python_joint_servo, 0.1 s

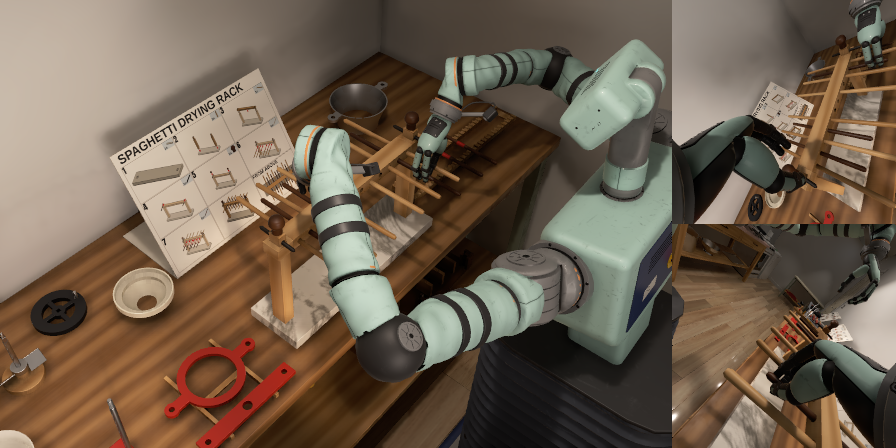R joints 83 46 -51 111 120 -77 13, 411 21 246, -3 10 -99, 1 99 10, 6, tips 12 34 104, 18 52 107, 4 52 107. L joints 79 104 -39 109 140 -89 31, 440 332 386, 0 0 -100, -87 50 0, 35, tips 12 -16 105, 18 -63 105, 4 -63 105. Torso joints 223. Base. Camera -174 992 1250, 45 -53 -72, -76 -65 1
right.servo_j([1.441, 0.798, -0.888, 1.937, 2.095, -1.340, 0.224])
right.gripper.move(0.006)
right.move_thumb(0.012, 0.034, 0.104)
right.move_index(0.018, 0.052, 0.107)
right.move_middle(0.004, 0.052, 0.107)
left.servo_j([1.384, 1.812, -0.675, 1.905, 2.447, -1.560, 0.543])
left.gripper.move(0.035)
left.move_thumb(0.012, -0.016, 0.105)
left.move_index(0.018, -0.063, 0.105)
left.move_middle(0.004, -0.063, 0.105)
torso.move(0.223)
base.move(0.000, 0.000, 0.000)

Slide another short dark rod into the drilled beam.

right.servo_j([1.441, 0.799, -0.889, 1.939, 2.093, -1.339, 0.226])
right.gripper.move(0.000)
right.move_thumb(0.012, 0.036, 0.104)
right.move_index(0.018, 0.050, 0.107)
right.move_middle(0.004, 0.050, 0.107)
left.gripper.move(0.034)
left.move_thumb(0.012, -0.015, 0.104)
left.move_index(0.018, -0.063, 0.106)
left.move_middle(0.003, -0.063, 0.106)
